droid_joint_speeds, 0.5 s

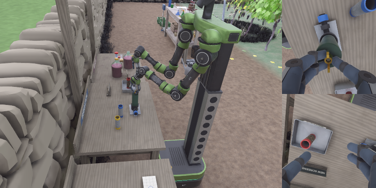R joints 21 8 118 -28 -95 -143, 471 -429 1093, 0 0 -100, -37 93 0, 70, tips 0 -44 146, 12 43 147, -12 43 147. L joints -42 16 94 -15 -73 -158, 500 -125 1025, 0 0 -100, 94 -34 0, 5, tips 0 13 144, 12 -11 146, -12 -8 146. Torso joints 774. Base. Camera 648 1375 2016, -11 -82 -56, -99 11 4

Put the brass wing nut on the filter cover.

[0.00, 0.00, 0.01, 0.00, 0.00, 0.00, 0.44, 0.000, 0.000, 0.000, 0.000, 0.000, 0.000, 0.000, 0.000, 0.000, 0.00, 0.00, 0.01, 0.00, 0.00, 0.00, 0.69, 0.000, 0.040, 0.004, 0.000, -0.047, 0.002, 0.000, -0.052, 0.001, 0.000, 0.000, 0.000, 0.000]
